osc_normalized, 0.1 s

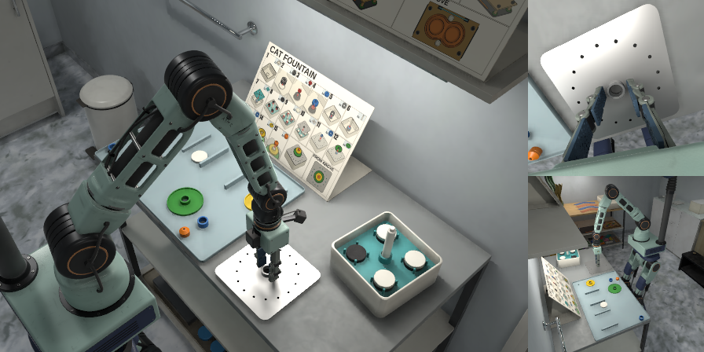R 409 -91 34, 0 0 -100, -14 -99 0, 41. Base. Camera -137 -694 1205, 46 52 -72, 74 -67 -1

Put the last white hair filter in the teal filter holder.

[0.000, 0.000, 0.056, 0.000, 0.000, 0.000, 0.33, 0.000, 0.000, 0.000]
